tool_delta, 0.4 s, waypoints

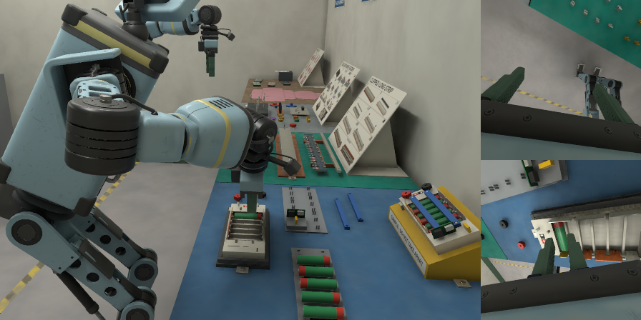R 34 390 842, 2 92 38, -6 38 -92, 21. L -113 186 1604, 0 100 0, 16 0 -99, 110. Base. Camera 1257, 1 32 95, 100 -2 0

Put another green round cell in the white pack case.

R591614449468499500507 L501500500 B500500500
